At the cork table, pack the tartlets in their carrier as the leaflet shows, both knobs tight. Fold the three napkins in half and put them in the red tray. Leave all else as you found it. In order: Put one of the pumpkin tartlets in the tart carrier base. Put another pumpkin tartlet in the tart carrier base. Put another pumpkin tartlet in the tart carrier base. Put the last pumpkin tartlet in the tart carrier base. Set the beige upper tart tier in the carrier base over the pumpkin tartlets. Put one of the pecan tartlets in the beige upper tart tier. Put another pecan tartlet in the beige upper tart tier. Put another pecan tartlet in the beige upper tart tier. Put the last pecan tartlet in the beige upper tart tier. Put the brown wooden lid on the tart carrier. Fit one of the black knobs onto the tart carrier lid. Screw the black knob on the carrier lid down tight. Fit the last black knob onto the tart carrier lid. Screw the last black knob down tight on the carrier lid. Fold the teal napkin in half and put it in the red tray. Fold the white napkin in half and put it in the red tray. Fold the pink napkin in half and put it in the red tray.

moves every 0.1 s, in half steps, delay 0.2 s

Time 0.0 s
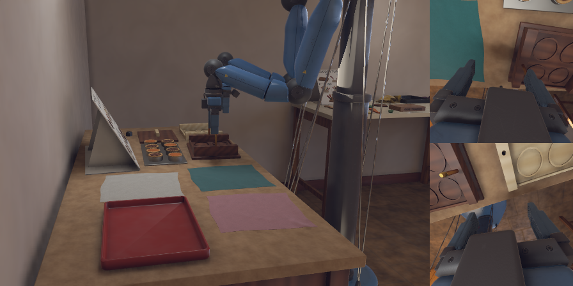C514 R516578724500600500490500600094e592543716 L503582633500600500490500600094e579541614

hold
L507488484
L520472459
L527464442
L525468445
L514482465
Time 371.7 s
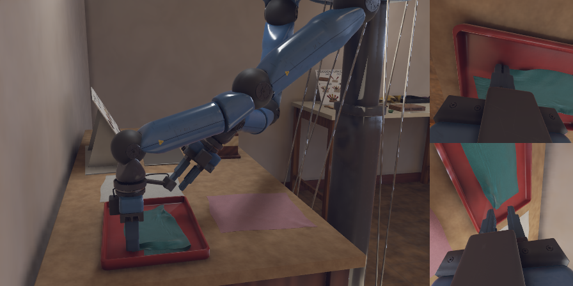C514 R479593508437576485426436482024e547556590 L460612456500600500477500597002e527525490

hold
L502506502500500498506
hold
hold
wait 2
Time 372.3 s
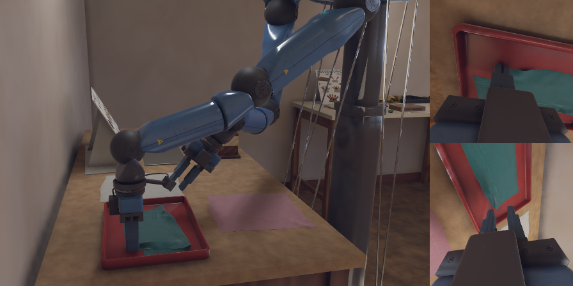C514 R479593508437576485426436482024e547556590 L460612457500600500477500597002e526524490

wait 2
L500500500
L502500500
L504496501
L506492501
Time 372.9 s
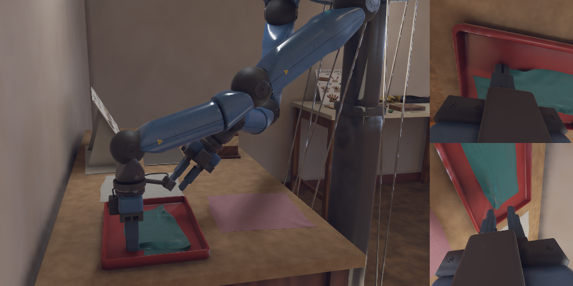C514 R479593508437576485426436482024e547556590 L460612457501600500477500597002e526524490

L504488501
L506486501
L508488501
L510494503
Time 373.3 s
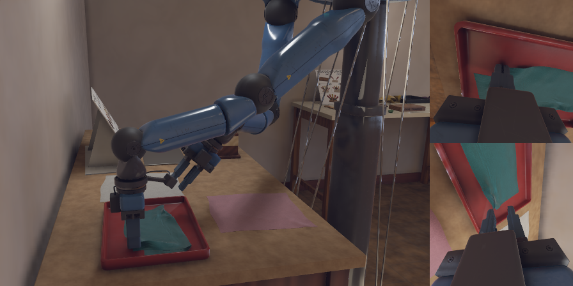C514 R479593508437577485426436482024e547556590 L461610457500600500477500597002e529528491

L512496504
L514498504
L514498502500500502500
L516500504
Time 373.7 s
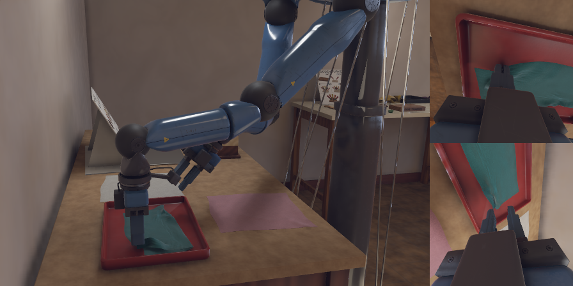C514 R479593508437577485426436482024e547556590 L463609457500600500477500597002e532533492

L514502504
L512502502
L508508501
L502510500
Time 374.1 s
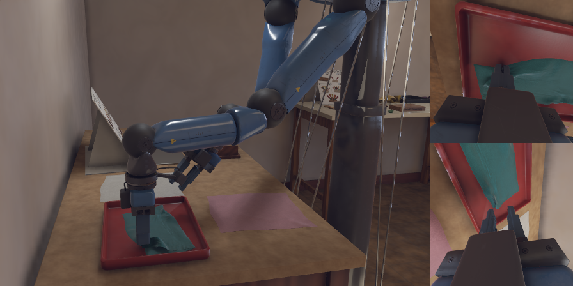C514 R479593508437576485426436482024e547556590 L466609458500600500477500597002e536538494

L500508500
L498506500
hold
hold
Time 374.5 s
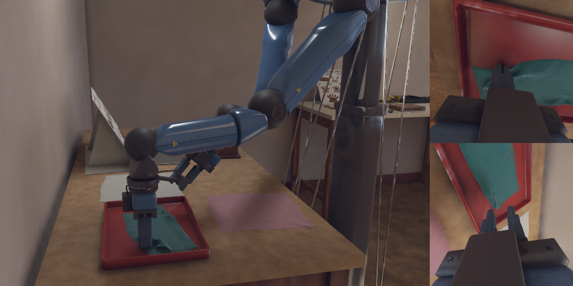C514 R479593508437577485426436482024e547556590 L467611458500600500477500597002e537538494

hold
L502498498500500500540
L503496496500500500540
L501494492500500500540
L501494492500500500540
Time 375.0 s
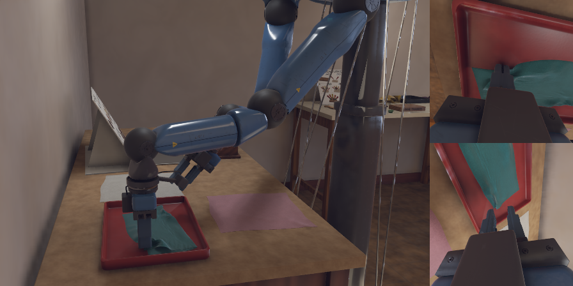C514 R479593508437577485426436482024e547556590 L467611458500600500477500597002e537538494

L501496494500500500539
hold
hold
hold
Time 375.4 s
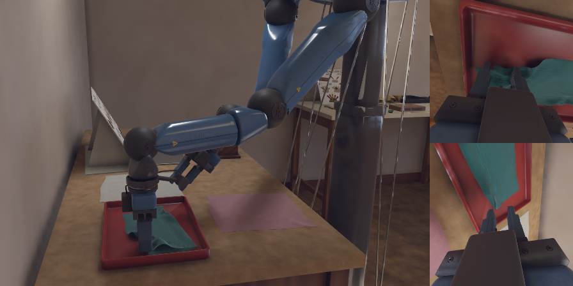C514 R479593508437577485426436482024e547556590 L467610456500600500477500597042e537537493

hold
hold
hold
L502486500
L502474500
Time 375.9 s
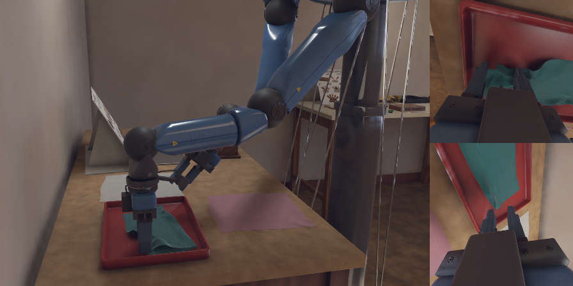C514 R479593508437577485426436482024e547556590 L467610456500600500477500597050e537537493

L506464503
L512458504
L523460505
L531468507
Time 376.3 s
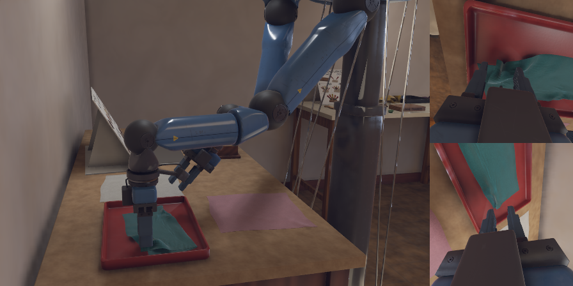C514 R479593508437577485426436482024e547556590 L467605457500600500477500597050e538539494

L529476506
L523482505
L514490504
hold
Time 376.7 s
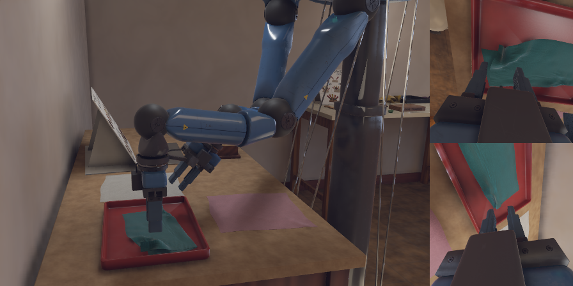C514 R479593508437577485426436482024e547556590 L473598458499600500477500597050e543544496

hold
L494504497500500500497
L489508494500500500497
L481514489
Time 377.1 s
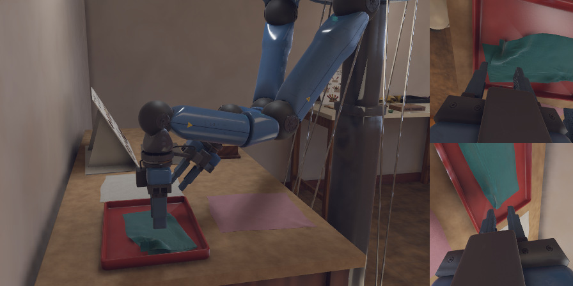C514 R479593508437577485426436482024e547556590 L475596458500600500477500597050e545545496

L474518484500500500497
L472520484500500500497
L474520484500500500497
L476522484500500500497
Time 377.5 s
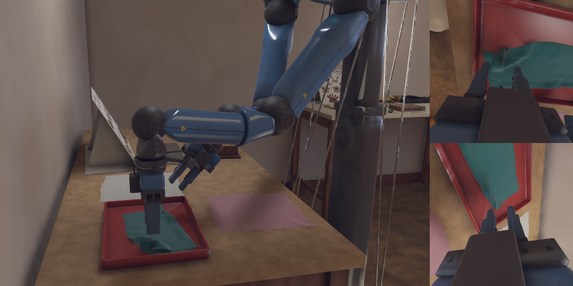C514 R479593508437576485426436482024e547556590 L471600456500600500477500597046e541541494

L478524487500500500497
L483528491500500500497
L490530497500500502497
L496526501500500502497
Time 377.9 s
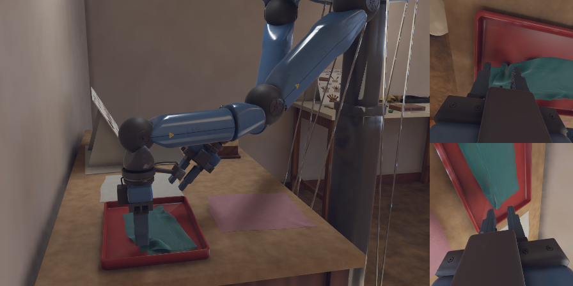C514 R479593508437576485426436482024e547556590 L465605452501600501477500597040e534534490

L500520502500500500497
L500510502500500500497
L500502500500500500497
L502498500500500500497
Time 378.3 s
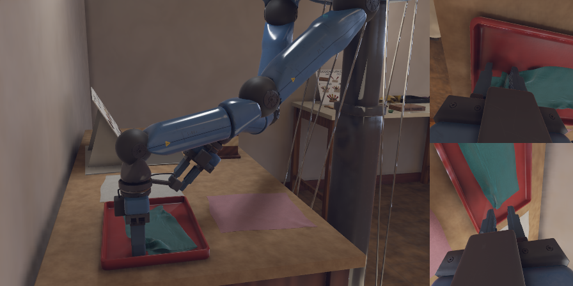C514 R479593508437577485426436482024e547556590 L464611452500600501477499597034e531529489

L500498500500500500497
L502500500500500500497
L500498500500500500497
L500500500500500500497
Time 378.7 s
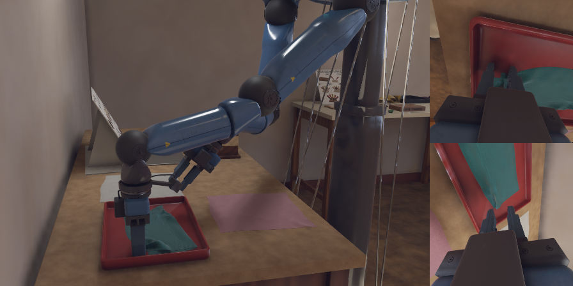C514 R479593508437577485426436482024e547556590 L464611452500600501477499597028e531529489

L500500500500500500497
L502502502500500500497
L500504500500500500497
L500504500500500500497
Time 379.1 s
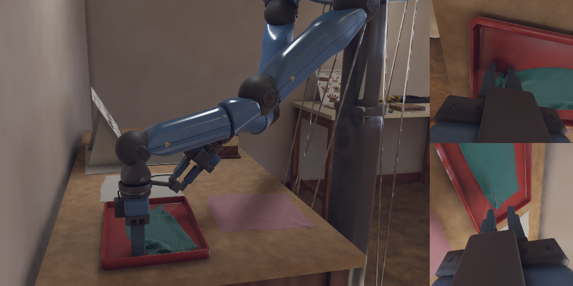C514 R479593508437577485426436482024e547556590 L464611452500600501477499597022e531529488

L500504500500500500497
L502504500500500500497
L502506500500500500497
L500506500500500500497
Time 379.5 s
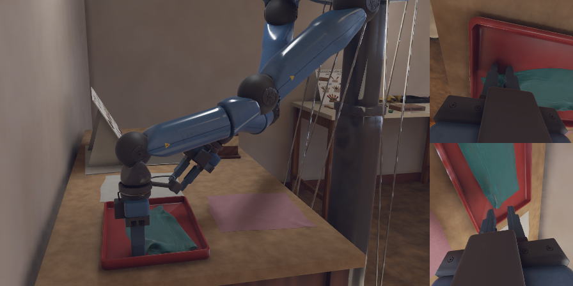C514 R479593508437576485426436482024e547556590 L464612452500600501477499597016e530528488

L500506500498500500497
L500506500498500500497
hold
L502506500500500500497
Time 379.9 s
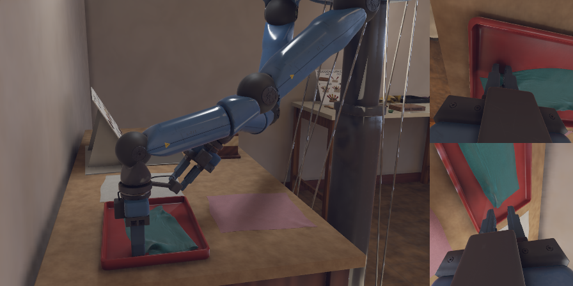C514 R479593508437576485426436482024e547556590 L464612452500600500477500597011e530528488

L502506498
L503506494
L503506490
L503504490
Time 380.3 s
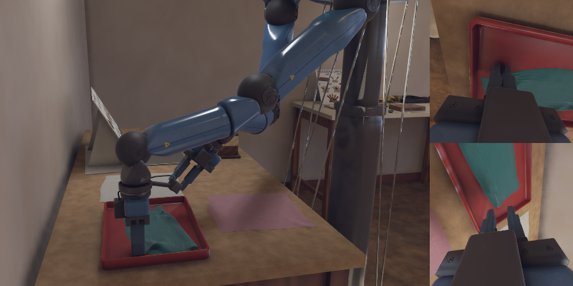C514 R479593508437576485426436482024e547556590 L464612452501600500477500597007e530528488

L503504490
L503506490
L503506490
L505504491
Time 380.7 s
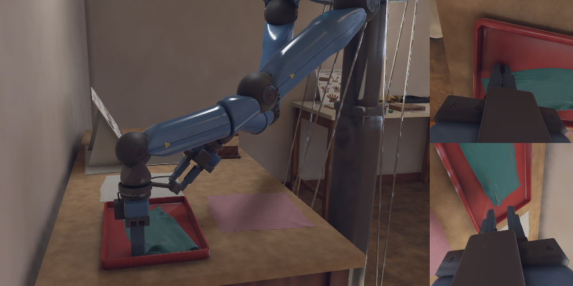C514 R479593508437576485426436482024e547556590 L464612451501600500477500597007e530527487

L505504491
L503504490500500500497
L503504490
L503506490
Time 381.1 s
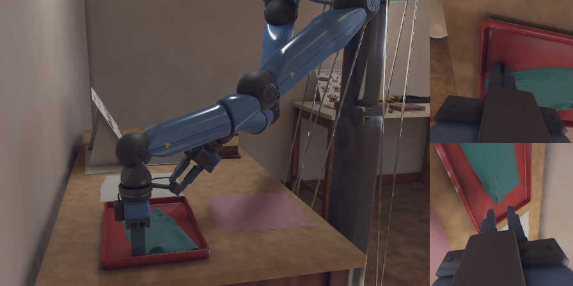C514 R479593508437576485426436482024e547556590 L465612449501600500477500597006e530526486

L503504490500500500506
L503504490
L503508492500500500506
L501504496500500500506
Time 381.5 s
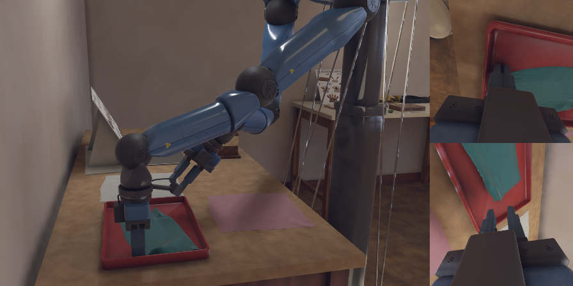C514 R479593508437576485426436482024e547556590 L465611447500600501477500597003e529524484

hold
hold
hold
hold
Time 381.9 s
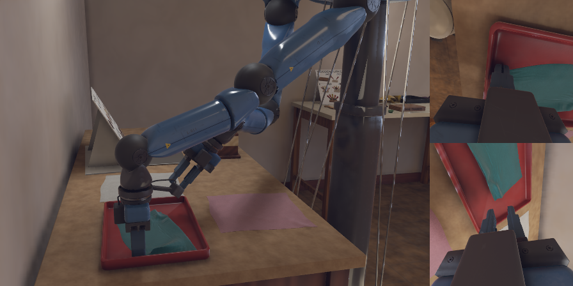C514 R479593508437576485426436482024e547556590 L465612446501600501477500597002e528522483

L500498500500500500510
L502496502
L502494502
L502492502
hold
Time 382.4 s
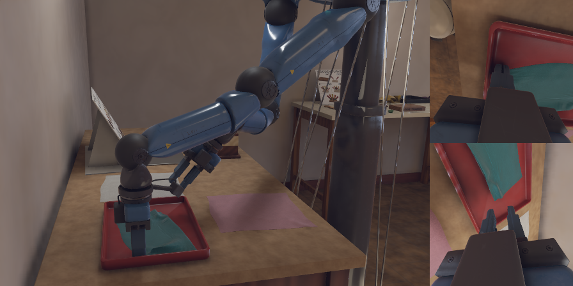C514 R479593508437577485426436482024e547556590 L465611446501600501477500597002e529524484

hold
hold
hold
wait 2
L500490500
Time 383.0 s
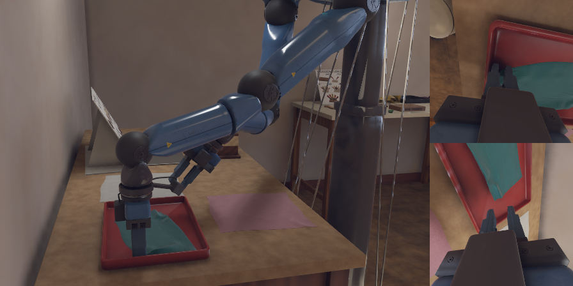C514 R479593508437577485426436482024e547556590 L465610446501600501477500597012e530526485

L500480502
L500470502
L501462504
L505460509
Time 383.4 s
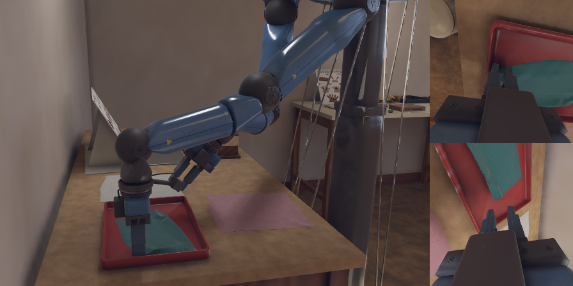C514 R479593508437577485426436482024e547556590 L465608446501600501477500597012e531527485

L512464516
L517470523
L520474527
L520474529
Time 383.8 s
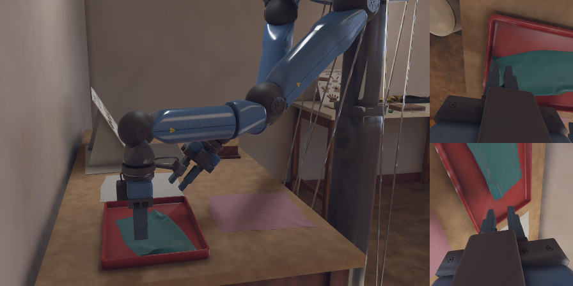C514 R479593508437577485426436482024e547556590 L467599449500600500477500597012e535533488

L518476529500498500500
L515480522
L512486516
hold
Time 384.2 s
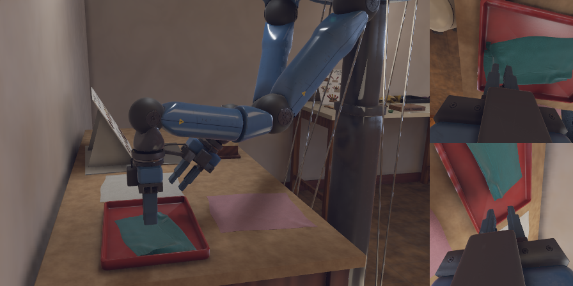C514 R479593508437577485426436482024e547556590 L471594455500600500476500597012e540541493

hold
hold
hold
R499500508500500498514 L499498508500500500526
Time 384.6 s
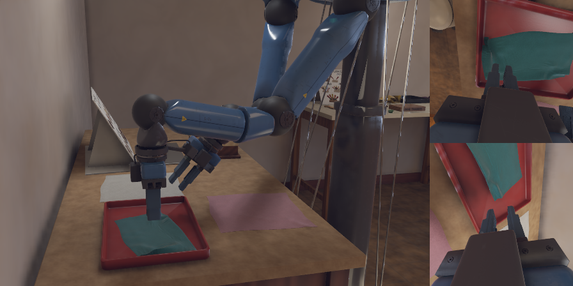C514 R479593508437577485426436482024e547556590 L472593456500600500476500597012e542542494

R496500514501500496500 L498498516
R491500519501500496500 L495500521
R491500523501500494500 L494500525500502500500
R488502527501500492500 L494500529500510500500
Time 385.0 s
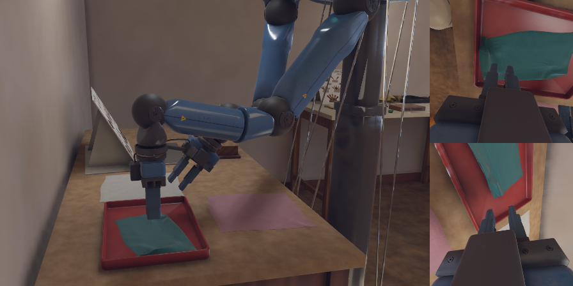C514 R478593510439578485425437482035e547556591 L472593458500600500476500597024e542543495

R485502530503502490500 L493500533500518500500
R485502536503502490500 L490502539500524500500
R484500540502500488500 L490502543500526500500
R483502546502500488500 L489500549500530500500
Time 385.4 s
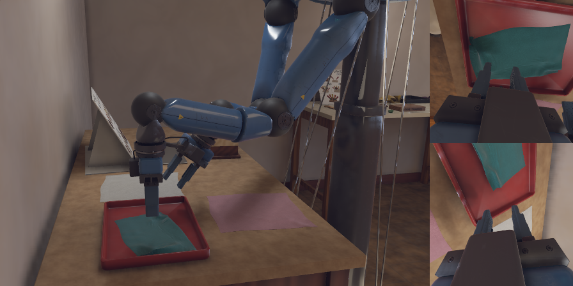C514 R475593516444582487421442481038e545557593 L470593465500600500486500599038e542544498

R481502550504502486500 L486498553500532500500
R478502551504502486500 L486500557500534500500
R479502549502502486500 L488502557500534500500
R478502551502502484500 L488500555500534500500
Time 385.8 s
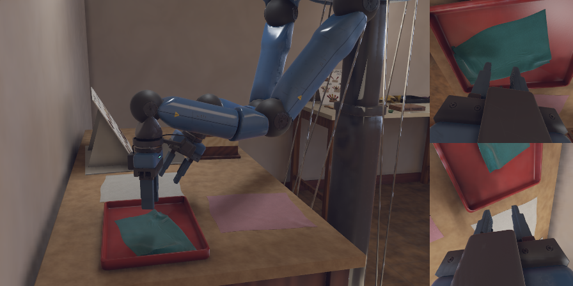C514 R471594526452587489415451481038e544558597 L467593476500600500509500600038e541545503

R478502551504502484500 L486500555502534500500
R478502551504500486500 L486500557502534500500
R479502549502500486500 L486500557500536500500
R478502551502502486500 L486500557500536500500
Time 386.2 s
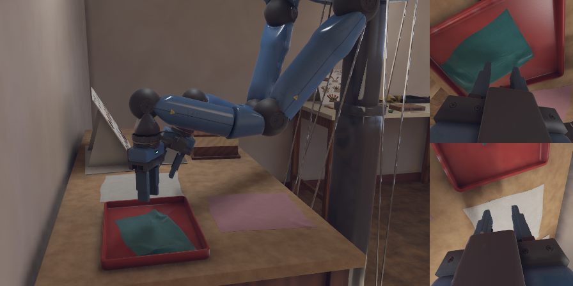C514 R466594537462592492410461481038e540558601 L464593488501600500535499594038e540546508

R478500551504502486500 L486500557500534500500
R480502552504502484500 L488500557500534502500
R480502552504502484500 L488500557500534502500
R478500551504502486500 L488500555500534500500
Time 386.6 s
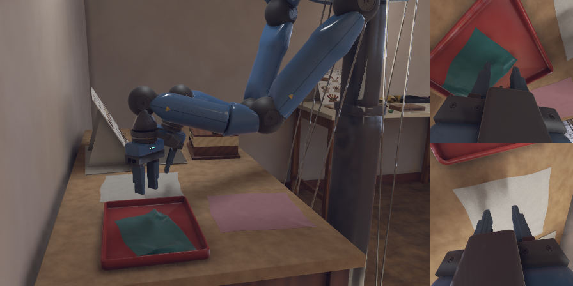C514 R461595549472596494406471480038e537558603 L461593501500600500559500581038e539545513

R478500551504500486500 L486500555500534500500
R481502550502500484500 L486502557502536500500
R480502552502502484500 L486500557502536500500
R478500551504502486500 L486498557500534500500
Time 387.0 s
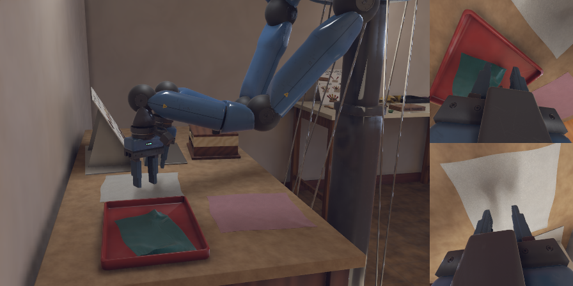C514 R457595559482598496404481481038e532557605 L458594512500600500576500565038e537545519

R479500549504502486500 L488500557500534500500
R479502549504502486500 L488504555500534500500
R479506549504500486500 L486506555500534500500
R477514547501500490500 L487514551500532500500
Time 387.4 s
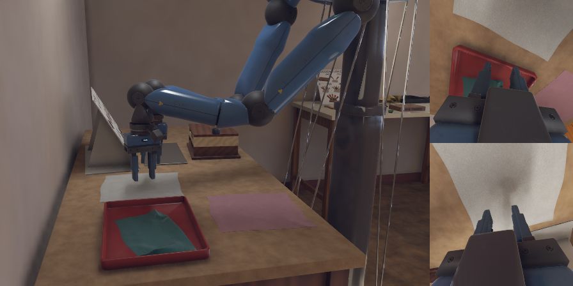C514 R452596571494600499402494482038e526555607 L455594526500600500592500540038e535542524

R476520541 L487524547500528500500
R479526533 L489530537502516500500
R480528527 L492532527
R483528520 L495532520
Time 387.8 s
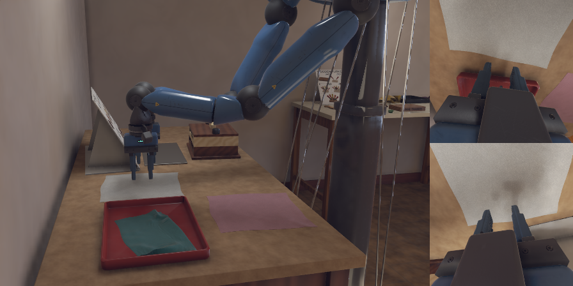C514 R447599581500600500402500482038e520553609 L451598537500600500598500518038e531539529

R486528514 L494530515500500502500
R488526510 L496528512
R491522509 L497524510
R493516507 L497520508
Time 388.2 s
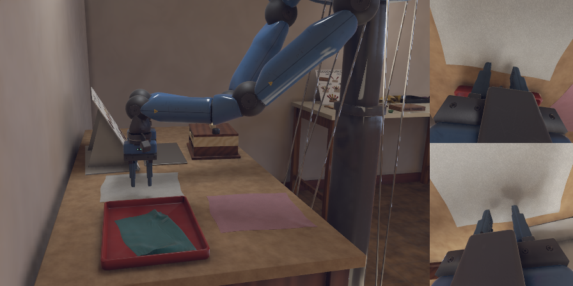C514 R443606585500600500402500482038e519552611 L450605541500600500598500517038e529537531

R495512507 L497514506
R497508504 L499508504
hold
hold
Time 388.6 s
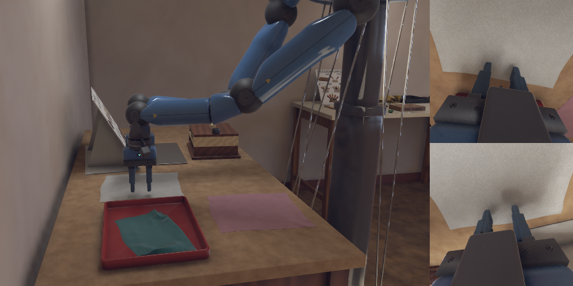C514 R442609587500600500402500482038e518552612 L449609542500600500598500517038e527535532

R502498500
hold
R500502500 L500502500
R500506500 L500506500
R500508500 L502508500
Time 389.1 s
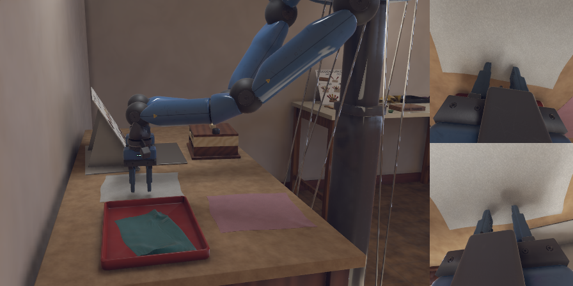C514 R442609587500600500402500482038e518552612 L449610542500600500598500517038e527535532

R502510500 L502508500
R502508500 L502508500
R502506500 L502506500500498500500
R500504500 L502504500
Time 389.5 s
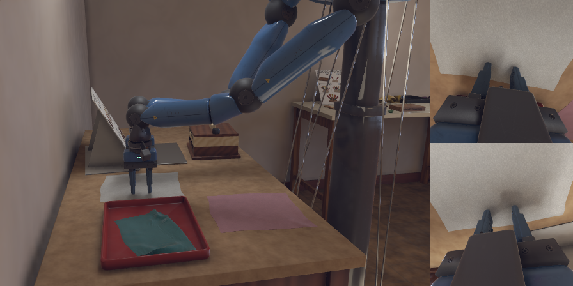C514 R441611587500600500402500482038e518552612 L450611542500600500598500518038e527534532

hold
hold
hold
R500500500 L500502500
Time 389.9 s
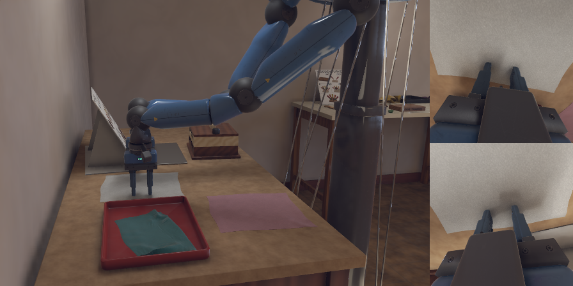C514 R442612587500600500402500482038e518552612 L450612542500600500598500518038e527534532

R500504500 L500504500
R500508500 L500506500
R502508500 L500508500
R502508500 L500508500
hold
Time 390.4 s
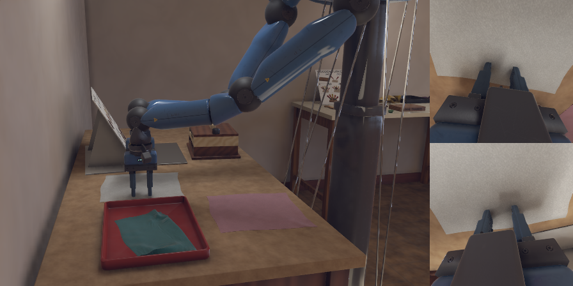C514 R441613587500600500402500482038e517552612 L450613542500600500598500518038e526534532

hold
R500510500
hold
hold
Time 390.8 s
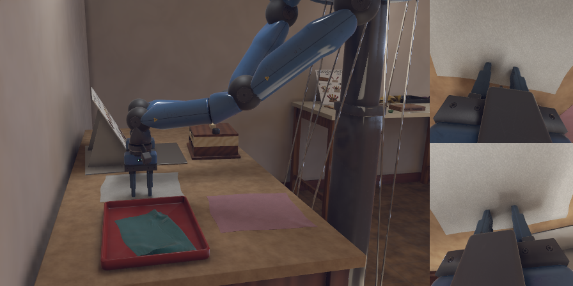C514 R442613587500600500402500482038e517551611 L450613542500600500598500518038e526533532

R500508500
hold
L500506500
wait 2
R502508500500500500497 L500508500500500500497
L500508500500500500497
R500508500500500500497
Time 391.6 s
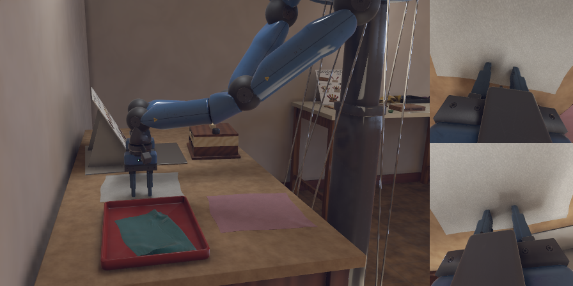C514 R442613587500600500402500482038e517551611 L450613542500600500598500518038e526533532

L500508500500500500497
R500508500500502500497
L500508500500500500497
R498508500500500500497
